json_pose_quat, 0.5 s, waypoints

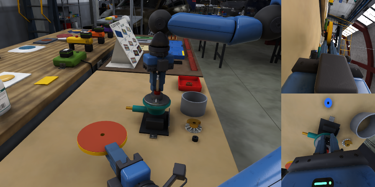R 526 -95 121, 0 0 -100, -74 -67 0, 18. L 523 230 95, 80 -59 0, 0 0 100, 10. Base. Camera 336 523 416, 34 -83 -44, -92 -39 1
{"right": {"position": [0.526, -0.095, 0.121], "rotation": [0.000, 0.913, -0.408, 0.000], "gripper": 0.018}, "left": {"position": [0.523, 0.230, 0.095], "rotation": [0.632, 0.630, 0.319, 0.319], "gripper": 0.010}, "base": [0.000, 0.000, 0.000]}

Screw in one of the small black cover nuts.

{"right": {"position": [0.515, -0.097, 0.122], "rotation": [0.001, 0.568, -0.823, 0.000], "gripper": 0.033}, "left": {"rotation": [0.633, 0.629, 0.318, 0.319], "gripper": 0.000}}
